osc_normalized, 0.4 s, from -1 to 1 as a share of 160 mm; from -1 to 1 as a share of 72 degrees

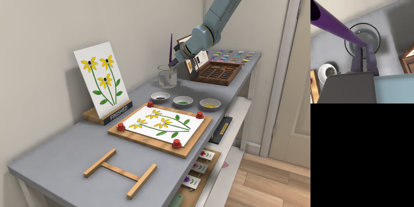R 712 -131 97, 76 -14 -63, -17 -98 1, 7. Camera 304 664 355, 48 -76 -44, -86 -51 -5

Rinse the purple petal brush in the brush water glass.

[0.147, 0.077, 0.003, 0.000, 0.000, 0.000, 1.00]
